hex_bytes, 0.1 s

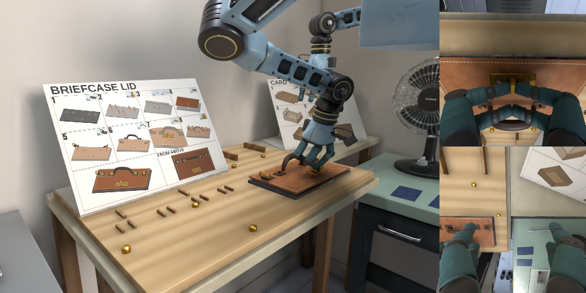R 319 96 994, -1 100 -1, 74 1 67, 112, tips 19 -66 131, 19 66 131, -19 66 131, -19 -66 131. L 237 263 759, -15 97 17, -74 0 -67, 2, tips 19 9 108, 19 -10 108, -19 -6 108, -19 5 108. Base. Camera 314, 0 26 97, 100 1 0

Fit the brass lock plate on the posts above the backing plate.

800800800800800800000800800800800800800800800800800800800806803815800800800FFF800800800800800800800800800800800800800800800
